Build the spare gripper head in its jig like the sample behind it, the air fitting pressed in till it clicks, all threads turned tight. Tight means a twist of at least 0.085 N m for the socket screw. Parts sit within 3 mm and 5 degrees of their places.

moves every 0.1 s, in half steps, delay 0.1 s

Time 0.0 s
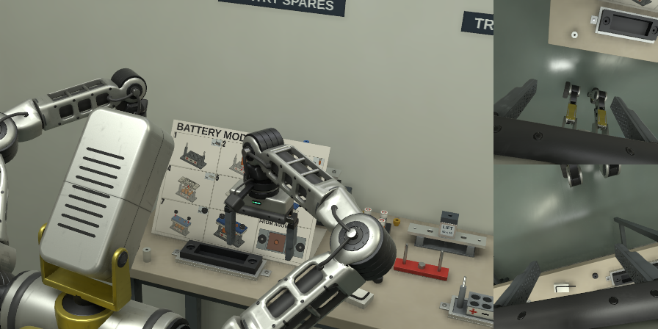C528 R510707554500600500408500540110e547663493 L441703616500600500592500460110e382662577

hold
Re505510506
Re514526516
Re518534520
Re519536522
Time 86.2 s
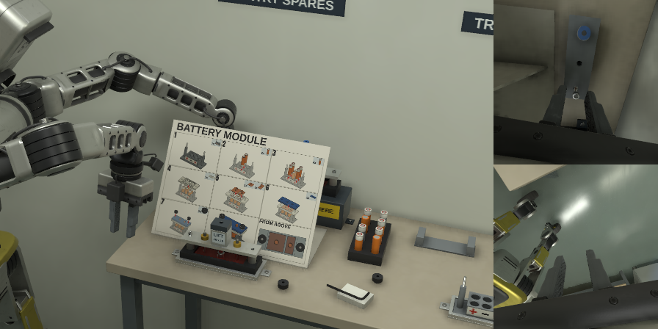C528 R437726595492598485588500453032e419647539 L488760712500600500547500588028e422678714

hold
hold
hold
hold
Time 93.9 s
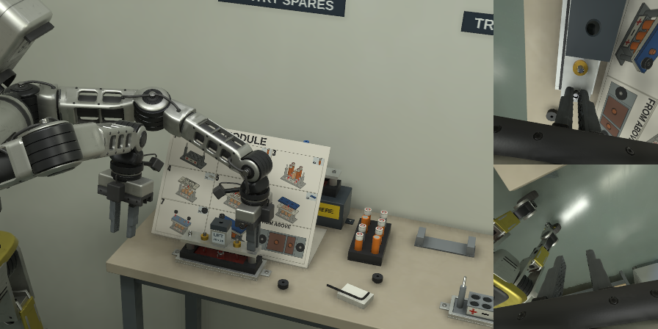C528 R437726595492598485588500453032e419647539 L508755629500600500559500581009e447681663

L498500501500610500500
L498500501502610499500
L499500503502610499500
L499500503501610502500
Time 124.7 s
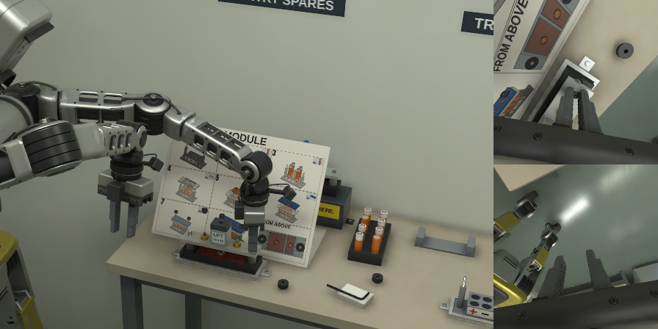C528 R437726595492598485588500453032e419647539 L508756629500600500491500400009e447684664

hold
hold
L500498500500500500500
hold
L500498500500500500510
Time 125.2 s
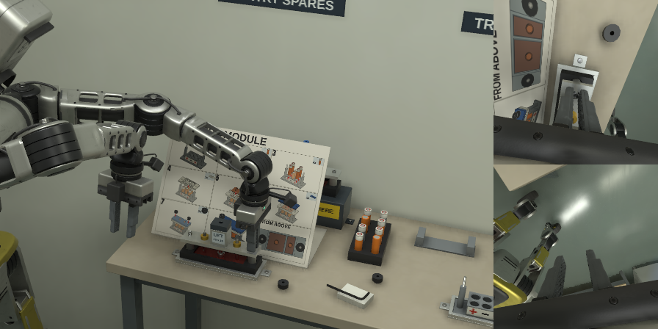C528 R437726595492598485588500453032e419647539 L508756629500600500463500407009e447685664

hold
hold
hold
L498502501500492500500
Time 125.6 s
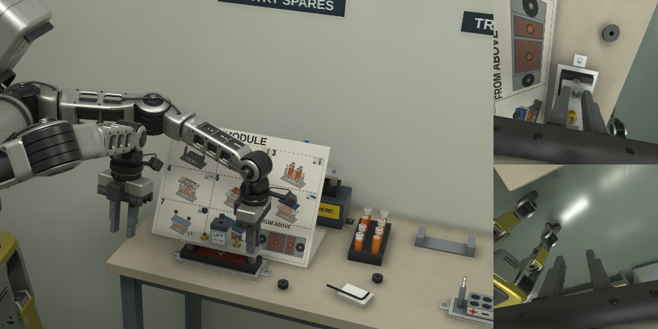C528 R437726595492598485588500453032e419647539 L508755629500600500463500407019e447685664

L498502501500454500500
L500500500500412500500
L502500499500394500500
L500500500500392500500
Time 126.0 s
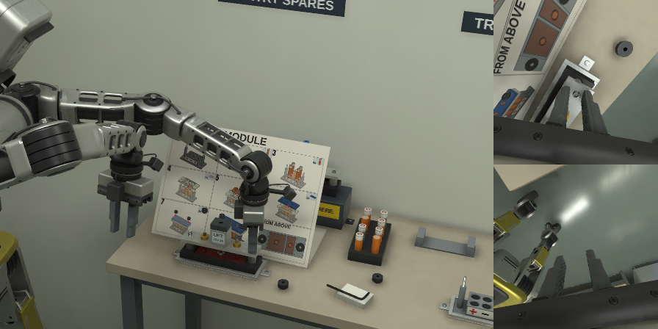C528 R437726595492598485588500453032e419647539 L508755629500600500508500400019e447685664

L500500500500390500500e499488498
L500500500500390500500
L500500500500390500500
L500500500500390500500
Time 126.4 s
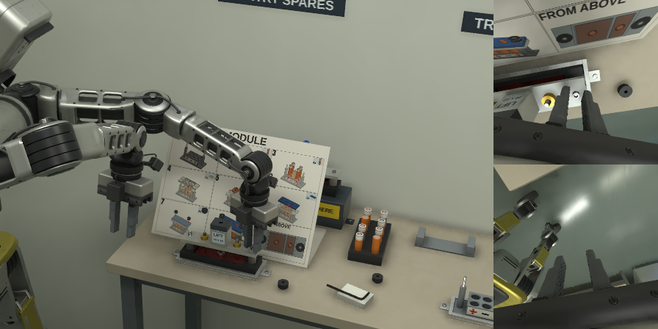C528 R437726595492598485588500453032e419647539 L508756629500600500579500439019e447683663

L500500500500390500500
L500500500500390500500
L500500500500392500500
L500500500500392500500
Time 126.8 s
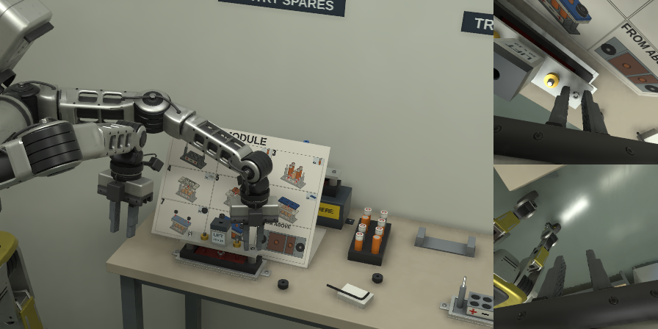C528 R437726595492598485588500453032e419647539 L508756629500600500596500528019e447683663

L500500500500390500500
L500500500500390500500
L500500500500390500500
L499500498502390499500
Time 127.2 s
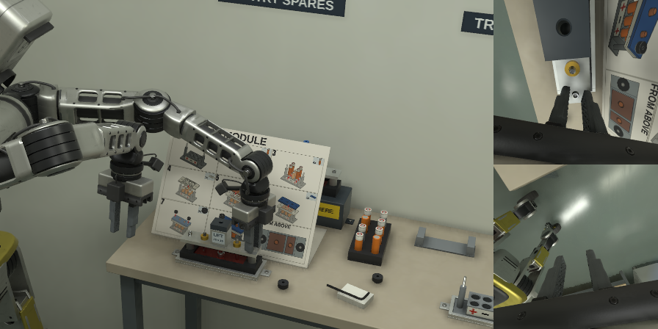C528 R437726595492598485588500453032e419647539 L508756629500600500552500585019e447682663

L499500498502392499500
L500498500500392500500
L501498502500390500500e500488496
L501500502500390500500
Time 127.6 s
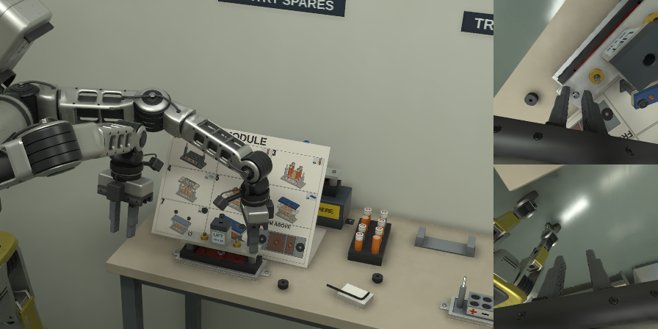C528 R437725595492598485588500453032e419647539 L508755629500600500472500596019e447682663

L499500498500390500500
L500502500500390500500
L500500500500390500500
L500500500500390500500
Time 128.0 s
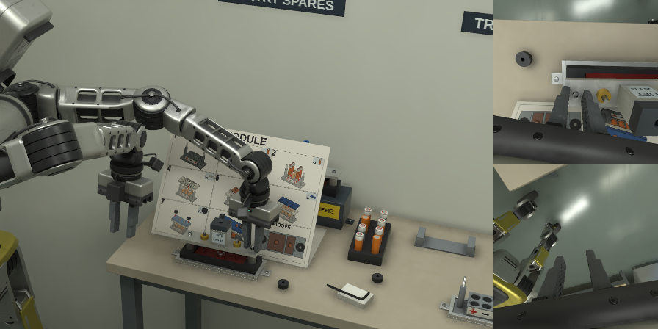C528 R437726595492598485588500453032e419647539 L508756629500600500410500543019e447680662

L500500500500392500500
L500500500500392500500
L500498500500392500500
L500500500500400500481
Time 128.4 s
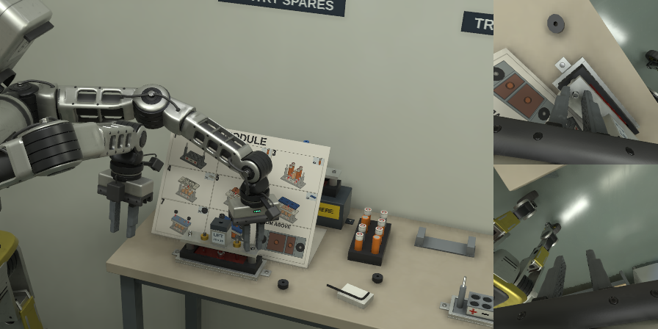C528 R437726595492598485588500453032e419647539 L508756629500600500407500462019e447679661

L500500500500436500500
L500500500500476500500
hold
hold
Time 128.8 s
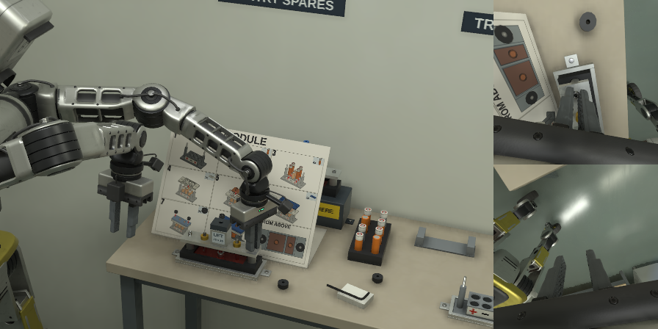C528 R437726595492598485588500453032e419647539 L508755629500600500429500430008e447678661

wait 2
L498500501500546500500
L500500500500592500500
L500500500500606500500
L500500500500606500500
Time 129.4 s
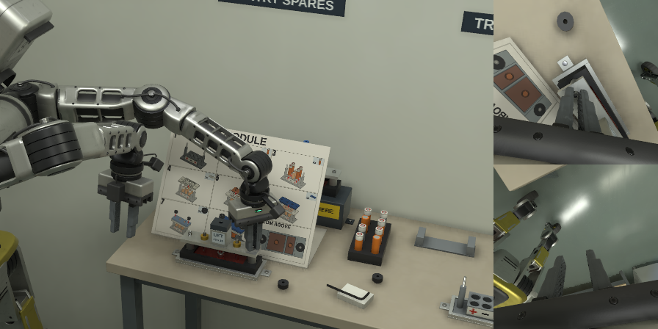C528 R437726595492598485588500453032e419647539 L508755629500600500403500477008e447679662

L500500500500606500500
L500500500500606500500
L500500500500606500500
L500500500500608500500
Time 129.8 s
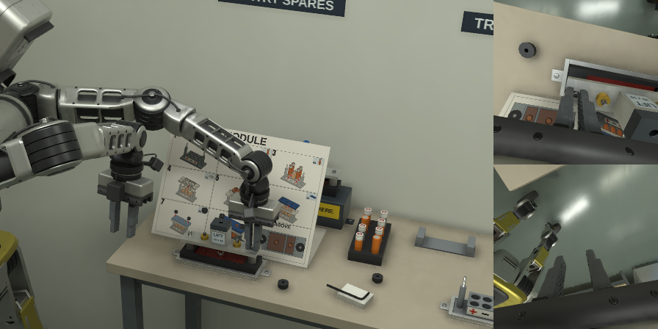C528 R437726595492598485588500453032e419647539 L508755629500600500411500546008e447680662

L500500500500608500500e501498497
L500500500500606500500
L500500500500606500500
L500500500500608500500
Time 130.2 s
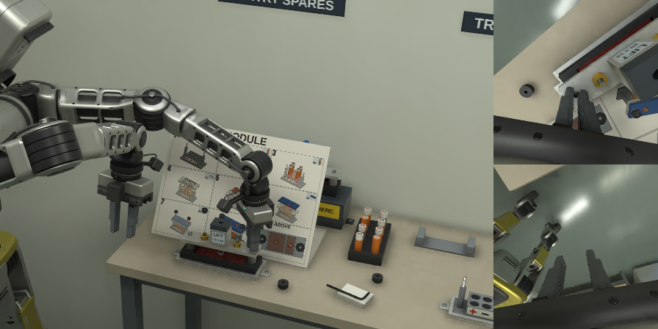C528 R437726595492598485588500453032e419647539 L508755629500600500473500596008e447681662

L500500500500608500500
L500500500500606500500
L500500500500606500500
L500500500500608500500
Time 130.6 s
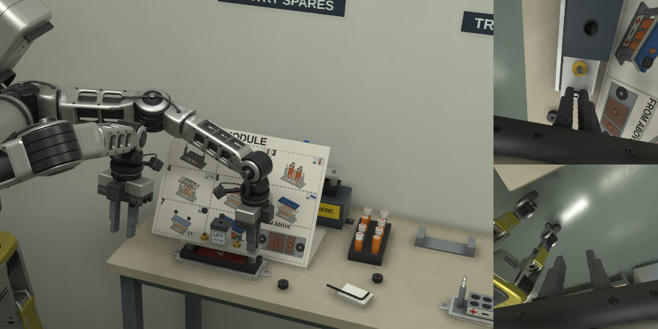C528 R437726595492598485588500453032e419647539 L508756629500600500552500586009e447682662

L500500500500608500500
L500500500500608500500
L500500500500608500500
L500500500500608500500
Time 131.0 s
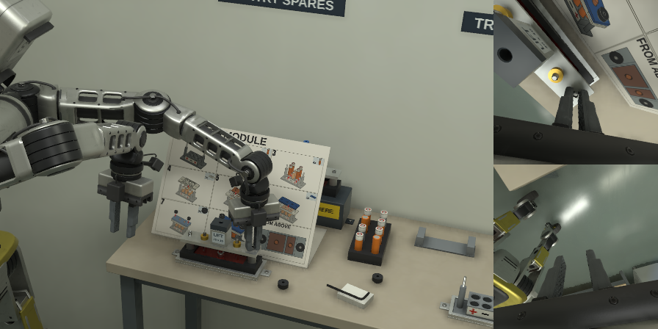C528 R437726595492598485588500453032e419647539 L508756629500600500598500521009e447683663

L500500500500608500500
L500500500498608501500
L498500501500608500500
L501500502500600500500
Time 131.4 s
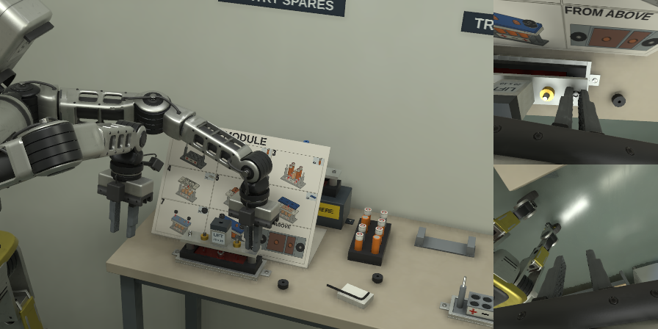C528 R437726595492598485588500453032e419647539 L508755629500600500582500443009e447684664

L500500500501562502500
hold
L498500501500504500500
hold
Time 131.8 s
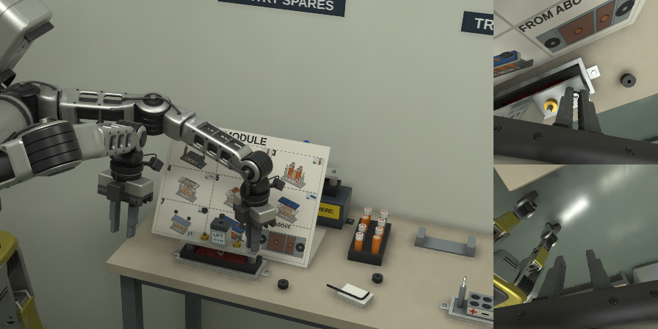C528 R437726595492598485588500453032e419647539 L508755629500600500555500416008e447684663

hold
L498500501500500500511
hold
hold
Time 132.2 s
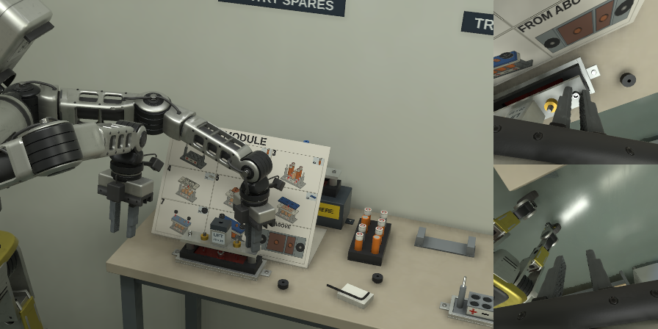C528 R437726595492598485588500453032e419647539 L508756629500600500554500416020e447684664

hold
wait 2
L500476500500498500500
L497450499500492500500
Re499500498 L490432502500468500500e498452521
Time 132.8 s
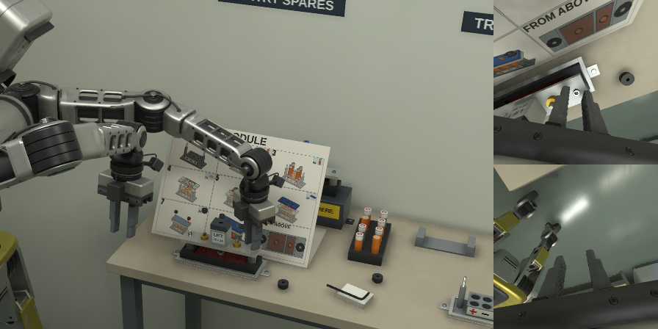C528 R437726595492598485588500453032e419647539 L508752629500600500556500417019e447683665

L483426506500442500500
L478438510500422500500
L472460510501410502500
L470474511501404502500
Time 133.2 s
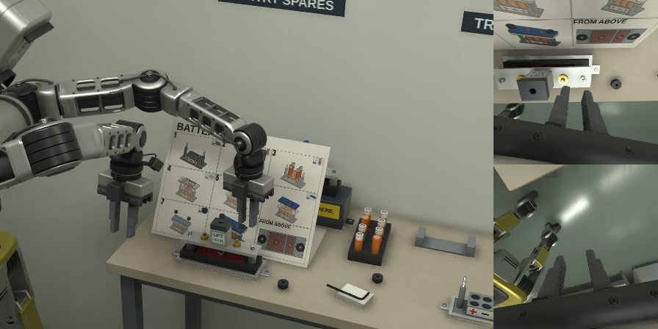C528 R437726595492598485588500453032e419647539 L504738631501600500588500452019e446673671

L472482510500404500500
L472488510500404500500
L472492510500404500500
L472494510500404500500e487476525
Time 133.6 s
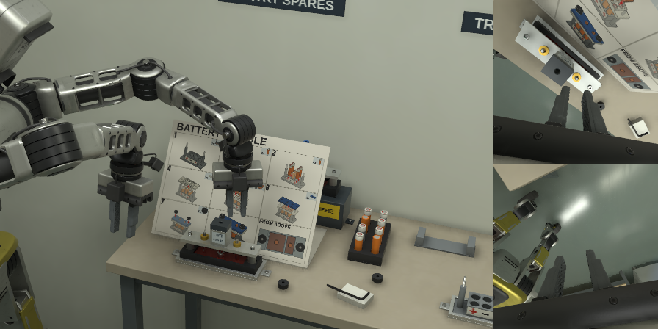C528 R437726595492598485588500453032e419647539 L497734633500600501597500523019e444668678

L471496509498404501503
L471498509500404500500
L472500510500404500500
L470502511500404500500
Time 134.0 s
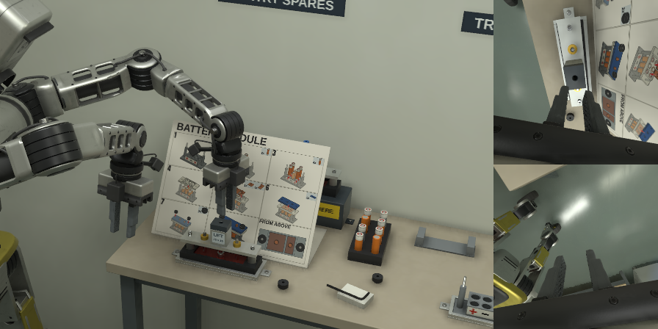C528 R437726595492598485588500453032e419647539 L491734635500600500557499582022e441664684

L472504510500404500500
L472506510500404500500
L472506510500404500500e488484516
L472506510500406500500e487480515
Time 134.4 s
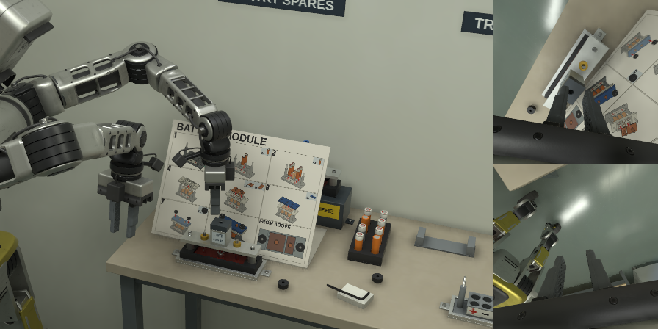C528 R437726595492598485588500453032e419647539 L484735637501600500488500599022e438662689

L470508511500406500500
L471510509498404501500
L472512510498404501500
L472516510501404502500e490510522
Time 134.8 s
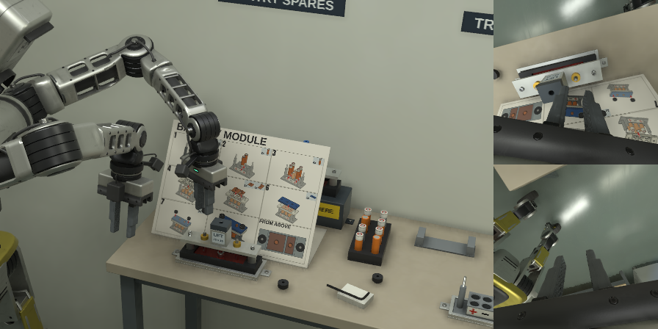C528 R437726595492598485588500453032e419647539 L478737640501600500425501566022e435659693

L472520510501406502500
L474528510500410500500
L475536509500420500500
L481542506500442500500
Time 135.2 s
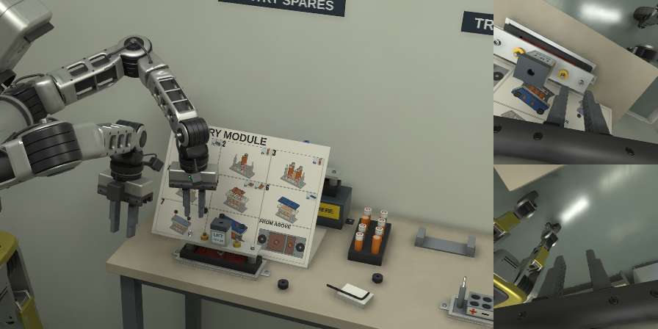C528 R437726595492598485588500453032e419647539 L472742642500600500400500502022e433661697

L489546505500464500500
L496534502500482500500
L498518501
L500506500
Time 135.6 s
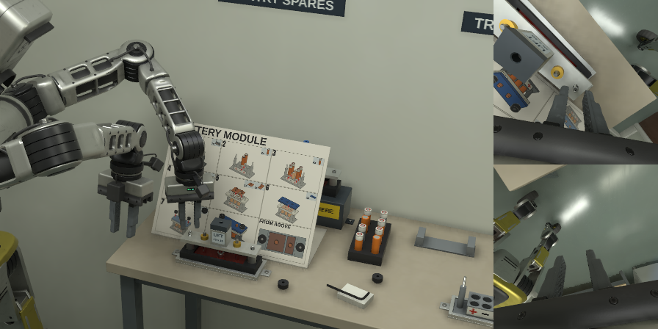C528 R437726595492598485588500453032e419647539 L470750643500600500402500478022e434664697

hold
hold
L502514499
L502528499
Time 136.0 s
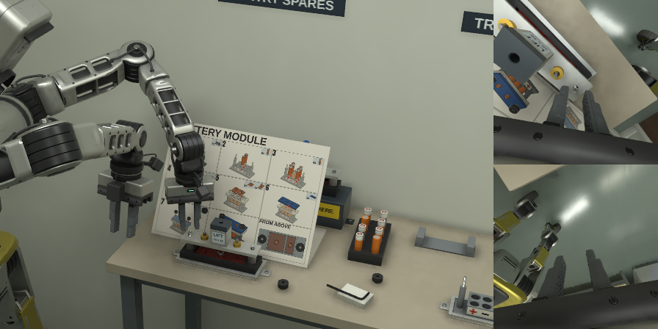C528 R437726595492598485588500453032e419647539 L470751643500600500402500479022e434664697

L500524500
L500512500
hold
L500502500
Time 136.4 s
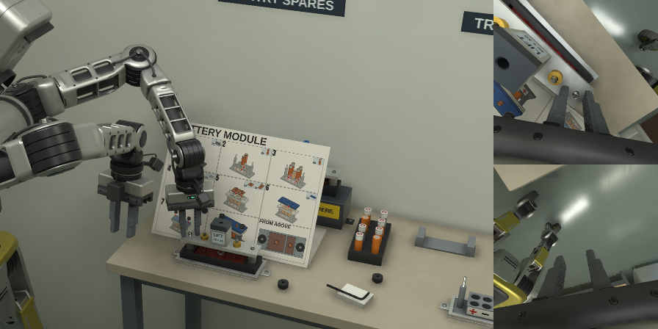C528 R437726595492598485588500453032e419647539 L470755643500600500402500479022e435666696

L500500500500500500478
hold
hold
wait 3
L500500500500546500500
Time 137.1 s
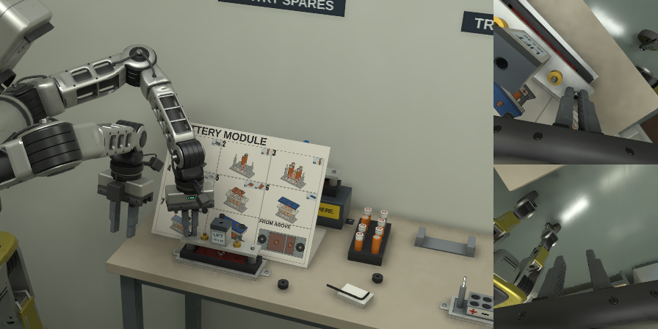C528 R437726595492598485588500453032e419647539 L470755642500600500402500479008e435666696

L500500500500592500500e497524512
L500500500500606500500
L500500500500608500500
L500500500500608500500
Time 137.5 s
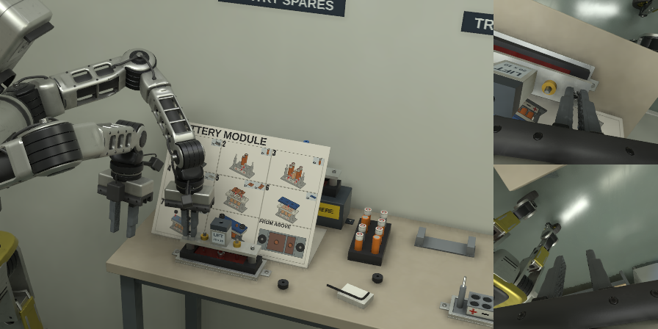C528 R437725595492598485588500453032e419647539 L470755642500600500405500533008e435670697

L500500500500608500500
L500500500500608500500
L502500499500608500500
L502500499500610500500e501496497
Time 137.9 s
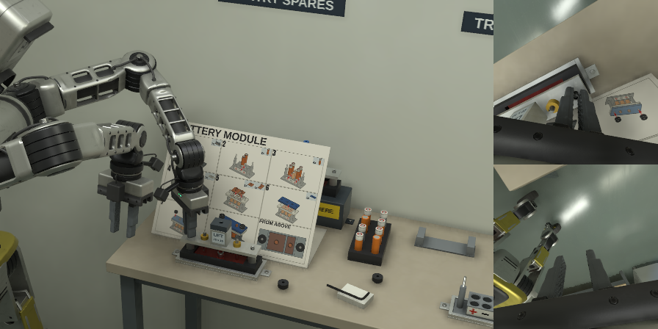C528 R437726595492598485588500453032e419647539 L470755643500600500460500592008e434671698

L502500499500610500500
L502500499500608500500
L502500499500608500500
L502500499500608500500
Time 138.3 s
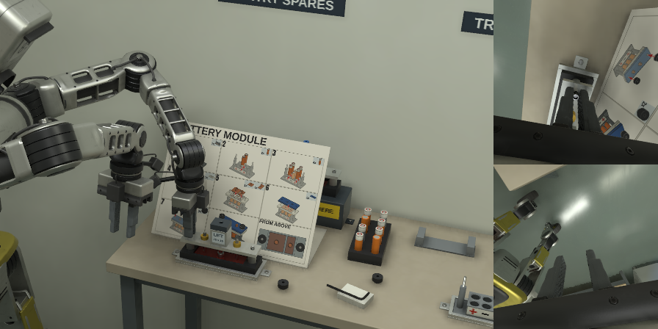C528 R437726595492598485588500453032e419647539 L470755643500600500541500591008e435672698

L502498499500608500500e500498500
L501498497500608500500
L501498497500610500500
L501498497498610501500
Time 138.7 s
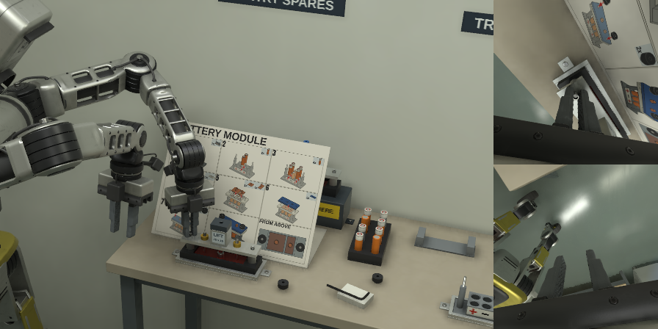C528 R437725595492598485588500453032e419647539 L470755643500600501595500532008e435672698

L499498498498608501500e500500500
L499498498500608500500
L499498498500608500500
L499498498498608501500e501498497
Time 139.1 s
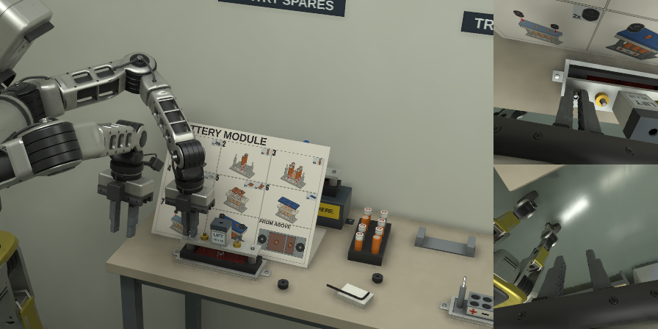C528 R437725595492598485588500453032e419647539 L470756643500600501587500451008e435672699

L499498498498608501500
L499498498500608500500
L499498498500610500500
L499498498500610500500
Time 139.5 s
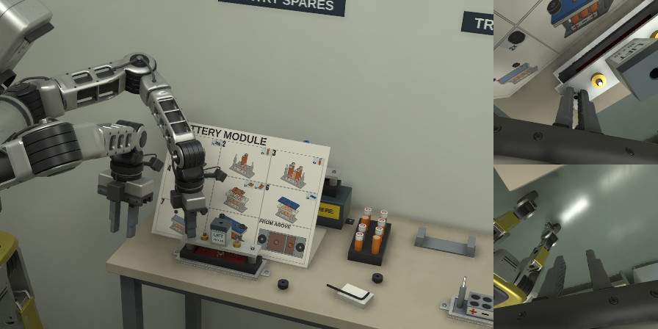C528 R437726595492598485588500453032e419647539 L470756643500600500523500403008e434673699

L498498501500608500500e500498500
L498498501500608500500
L500498500500600500500
L500498500500562500500
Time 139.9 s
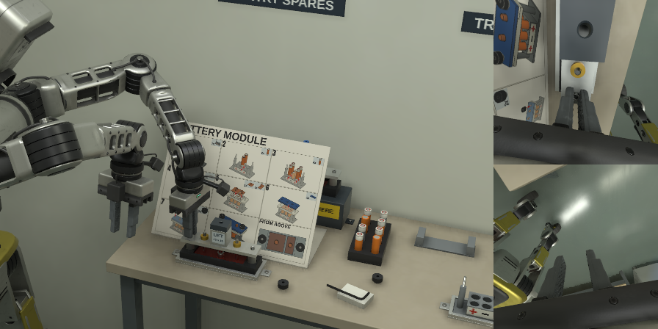C528 R437726595492598485588500453032e419647539 L470756643500600500436500423008e434673699

L500498500500522500500
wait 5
L500496500
hold
hold
L500496500500500500511
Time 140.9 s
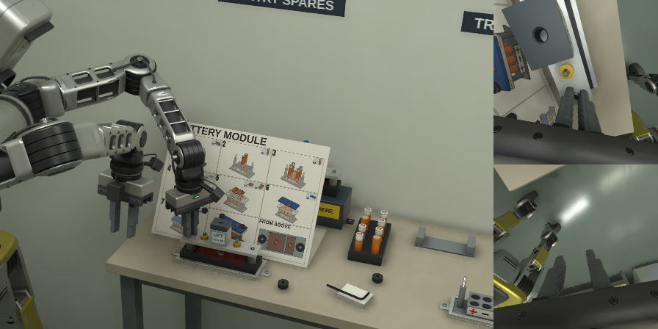C528 R437726595492598485588500453032e419647539 L470756643500600500423500436008e434674699

hold
L498500501
hold
L498502501500476500500
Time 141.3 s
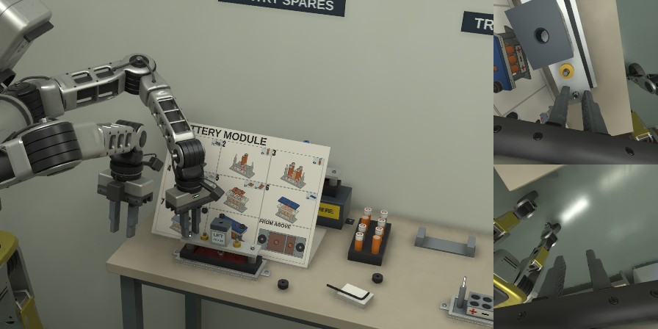C528 R437725595492598485588500453032e419647539 L470755642500600500423500436019e434673699

L500500500500430500500e501494497
L500500500500400500500
L500500500500392500500
L500500500500390500500
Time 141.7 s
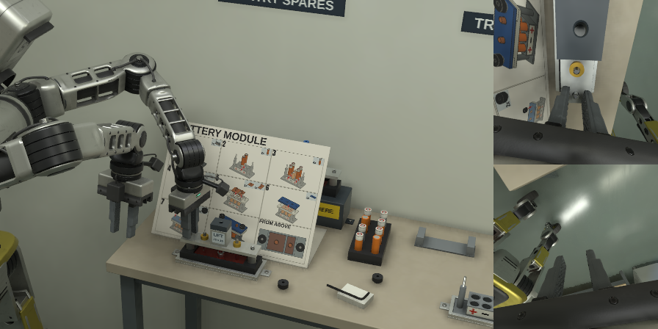C528 R437726595492598485588500453032e419647539 L470755643501600500459500409019e434673699

L500500500500390500500e501494497
L500500500500392500500
L500500500500392500500
L500500500500390500500
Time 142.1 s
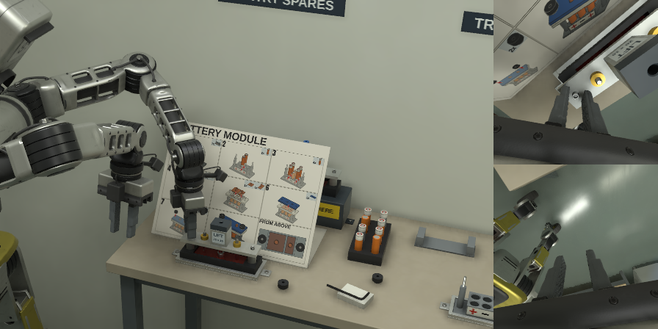C528 R437726595492598485588500453032e419647539 L470755643500600500540500408019e434672699

L500500500500390500500e500496500
L500500500500390500500
L500500500500390500500
L500500500500390500500e501496497
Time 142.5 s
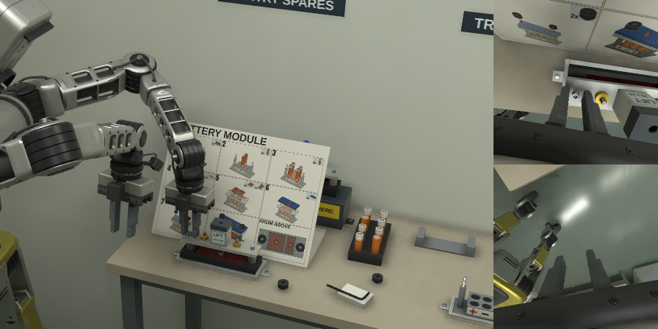C528 R437725595492598485588500453032e419647539 L470755643500600500595500468019e435672699

L500500500499390498500
L499500498499392498500
L500500500500392500500
L500500500500390500500e501494497
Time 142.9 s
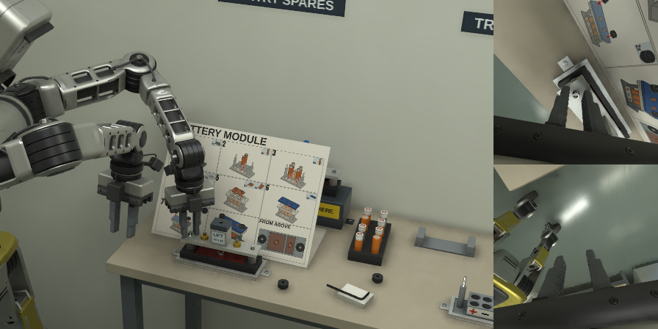C528 R437726595492598485588500453032e419647539 L470755642500600500587500549019e434672699

L500500500500390500500
L500500500500390500500
L500500500500390500500
L500500500500392500500e501494497
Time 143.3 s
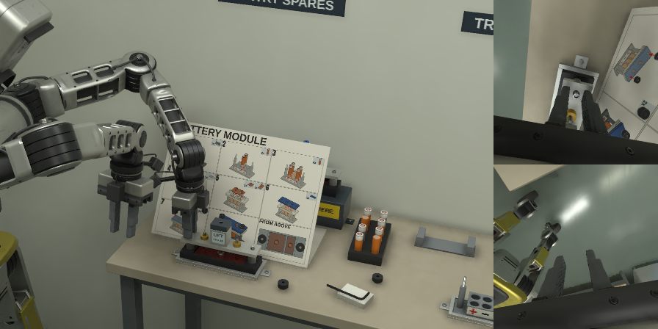C528 R437726595492598485588500453032e419647539 L470755642500600500522500598019e435671698

L500500500500392500500
L500500500500390500500
L500500500500390500500
L500500500500390500500e501496497
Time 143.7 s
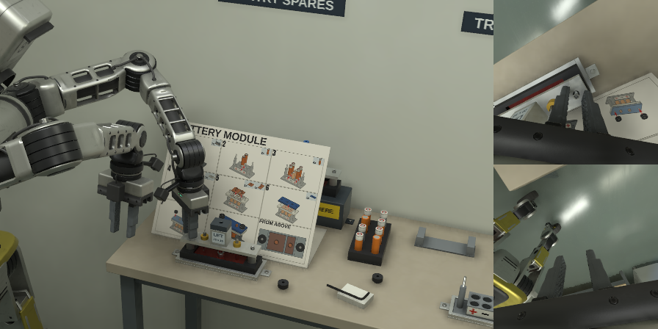C528 R437726595492598485588500453032e419647539 L470755643500600500442500582019e435671698

L500500500500390500500
L500500500500392500500
L500500500500392500500e501494497
L500500500500416500481
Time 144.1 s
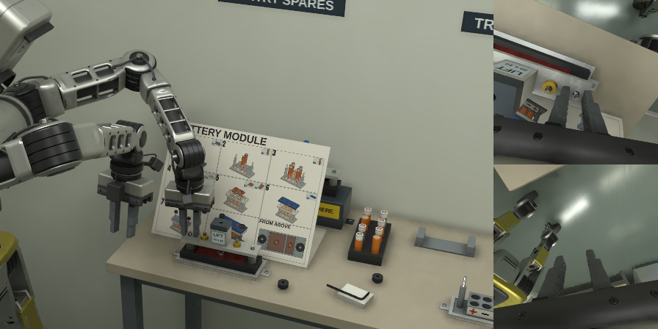C528 R437726595492598485588500453032e419647539 L470755643500600500401500512019e435671698

L500498500500460500500
L500500500
L500500500500498500500
hold
